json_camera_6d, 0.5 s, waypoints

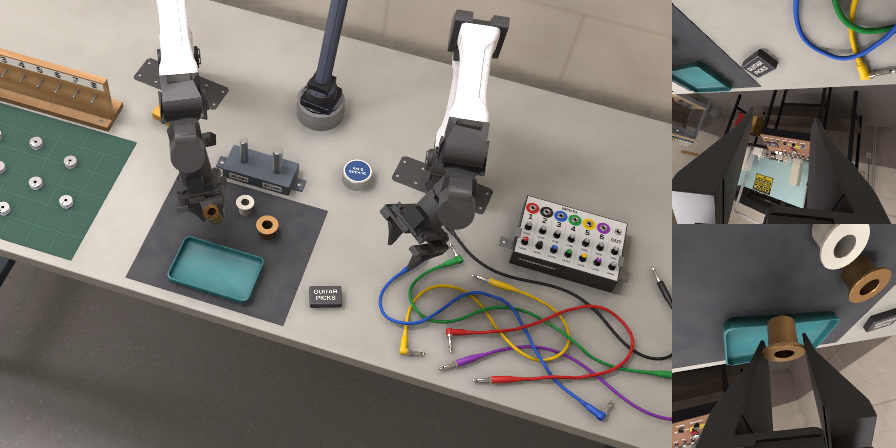R -231 -20 1800, 20 87 44, 98 -21 -3, 34. L 118 51 1698, -61 66 44, 57 75 -34, 54. Camera 1562, 6 -56 -83
{"right": {"position": [-0.231, -0.020, 1.800], "rotation": [-0.062, -0.439, 0.896, 0.978, -0.208, -0.034], "gripper": 0.034}, "left": {"position": [0.118, 0.051, 1.698], "rotation": [0.550, -0.041, 0.834, 0.568, 0.751, -0.337], "gripper": 0.054}}

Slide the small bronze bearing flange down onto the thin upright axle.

{"right": {"position": [-0.207, -0.070, 1.729], "rotation": [0.271, -0.581, 0.767, 0.770, -0.348, -0.535], "gripper": 0.024}, "left": {"position": [0.032, -0.034, 1.671], "rotation": [0.190, 0.090, 0.978, 0.404, 0.900, -0.161], "gripper": 0.054}}
